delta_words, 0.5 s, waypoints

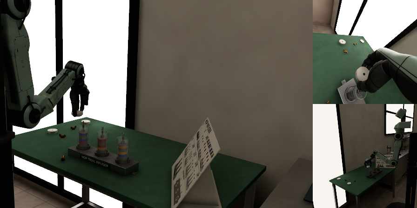R -377 437 1632, -1 100 1, 6 0 100, 50, tips 20 20 149, 31 88 150, 8 89 150, -14 51 67. Base. Camera 660, 1 23 97, 100 -5 0

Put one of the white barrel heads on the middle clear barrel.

R right 117 up 20 near 84 tipnear 1 cw 14 tipright 1 close 15t501516498i499493499m500491498r500500500 B500500500
